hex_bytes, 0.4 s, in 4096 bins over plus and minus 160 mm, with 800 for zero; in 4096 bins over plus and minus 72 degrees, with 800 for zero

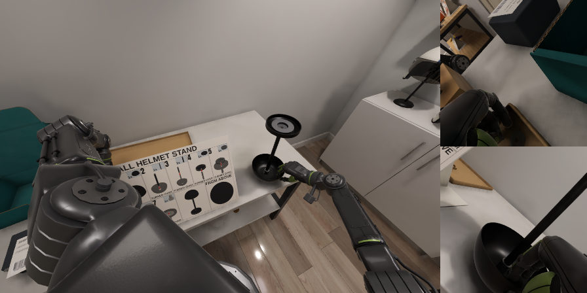R 277 624 397, -23 93 29, -57 -37 74, 0, tips 13 38 124, 22 50 124, 6 52 126, -10 43 56, -22 41 51. L -513 666 364, 0 100 0, -8 0 100, 19, tips 16 -23 106, 17 -71 107, 6 -44 74, -10 -41 66, -22 -39 60. Base. Head 37 46. Camera 673, 0 73 69, 100 0 0

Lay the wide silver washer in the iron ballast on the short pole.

800800800800800800FEA80080080080080080080080080080080080080080080080180187B800800800CC78008008007F47FA80A800800800800800800800800800800800800800800
